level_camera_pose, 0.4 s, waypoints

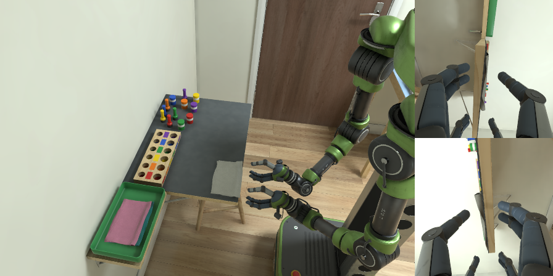R 208 1048 898, -98 1 19, 1 100 0, 50, tips 0 -34 145, 12 33 147, -12 33 147. L 180 1048 755, -98 1 19, -1 -100 0, 50, tips 0 34 146, 12 -33 147, -12 -33 147. Base. Camera 1045, 0 69 72, 100 0 0
R552762474402501519501600500050t500500500i500500500m500500500 L545762439402501519499400500050t500500500i500500500m500500500 B500500500

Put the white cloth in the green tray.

R545760476413545517544589491050 L539760439412545517456411509050
